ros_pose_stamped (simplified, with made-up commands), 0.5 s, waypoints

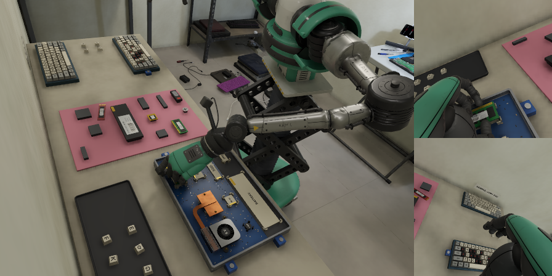R 490 -86 290, 0 0 -100, 100 0 0, 96, tips 15 -12 123, 21 106 124, 4 106 125, -13 107 122, -28 104 102. L 494 443 25, 16 -26 -95, -92 -39 -5, 14, tips 18 -27 106, 18 -67 107, 6 -45 63, -10 -43 56, -22 -42 51. Base. Camera 568 937 620, -21 -71 -67, -98 16 14
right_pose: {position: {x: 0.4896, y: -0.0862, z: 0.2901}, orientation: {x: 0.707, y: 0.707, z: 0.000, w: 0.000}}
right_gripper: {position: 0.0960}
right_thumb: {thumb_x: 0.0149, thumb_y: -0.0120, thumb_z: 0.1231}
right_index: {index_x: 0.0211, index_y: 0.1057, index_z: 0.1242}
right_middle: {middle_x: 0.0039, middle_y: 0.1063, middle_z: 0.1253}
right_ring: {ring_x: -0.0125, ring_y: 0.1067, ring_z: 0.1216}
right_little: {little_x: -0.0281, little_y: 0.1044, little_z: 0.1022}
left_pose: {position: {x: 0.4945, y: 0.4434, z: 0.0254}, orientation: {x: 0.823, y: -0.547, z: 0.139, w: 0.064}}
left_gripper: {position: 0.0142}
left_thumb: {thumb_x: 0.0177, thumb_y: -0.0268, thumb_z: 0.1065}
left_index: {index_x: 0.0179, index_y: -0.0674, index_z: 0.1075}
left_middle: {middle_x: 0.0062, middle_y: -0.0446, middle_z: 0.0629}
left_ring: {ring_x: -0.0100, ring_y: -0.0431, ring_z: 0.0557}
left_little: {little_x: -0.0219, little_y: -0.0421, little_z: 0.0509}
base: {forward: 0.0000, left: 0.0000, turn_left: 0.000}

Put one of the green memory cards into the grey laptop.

right_pose: {position: {x: 0.4895, y: -0.0864, z: 0.2901}, orientation: {x: 0.707, y: 0.707, z: 0.000, w: 0.000}}
left_pose: {position: {x: 0.4944, y: 0.4436, z: 0.0196}, orientation: {x: 0.820, y: -0.552, z: 0.138, w: 0.065}}
left_gripper: {position: 0.0000}
left_thumb: {thumb_x: 0.0176, thumb_y: -0.0331, thumb_z: 0.1043}
left_index: {index_x: 0.0179, index_y: -0.0624, index_z: 0.1055}
left_middle: {middle_x: 0.0062, middle_y: -0.0446, middle_z: 0.0628}
left_ring: {ring_x: -0.0103, ring_y: -0.0425, ring_z: 0.0559}
left_little: {little_x: -0.0215, little_y: -0.0422, little_z: 0.0510}
